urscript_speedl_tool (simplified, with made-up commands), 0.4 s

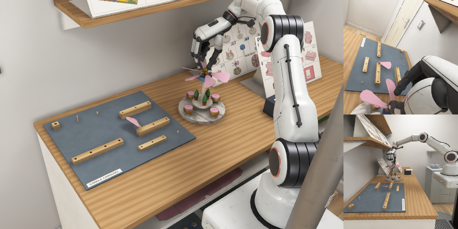R 157 656 1216, -7 99 -11, -98 -9 -18, 4, tips 29 48 177, 30 84 178, 9 62 106, -14 57 93, -31 55 85. Base. Camera 898, 2 60 80, 100 -4 0

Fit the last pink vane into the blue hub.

speedl(in_tool([0.034, 0.068, -0.020, 0.01, -0.02, -0.04]), a=5)
rq_move(247)
set_thumb([0.000, 0.000, 0.000])
set_index([0.000, 0.000, 0.000])
set_middle([0.000, 0.000, 0.000])
set_ring([0.000, 0.000, 0.000])
set_little([0.000, 0.000, 0.000])
set_base([0.000, 0.000, 0.000])
